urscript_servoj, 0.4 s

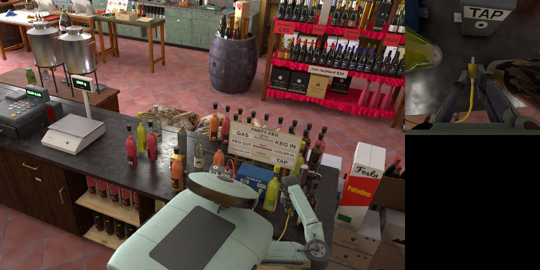R joints 73 100 -75 116 -88 90 32, 701 -110 76, 28 -5 -96, 21 -97 12, 17. Torso joints 617. Base. Camera -575 -389 1306, 70 47 -54, 57 -82 3
servoj([1.2757, 1.7451, -1.3042, 2.0322, -1.5339, 1.5657, 0.5545])
rq_move(220)
set_torso([0.617])
set_base([0.000, 0.000, 0.0000])

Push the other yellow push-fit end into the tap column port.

servoj([1.1752, 1.7872, -1.3701, 1.9285, -1.6189, 1.5596, 0.5424])
rq_move(255)
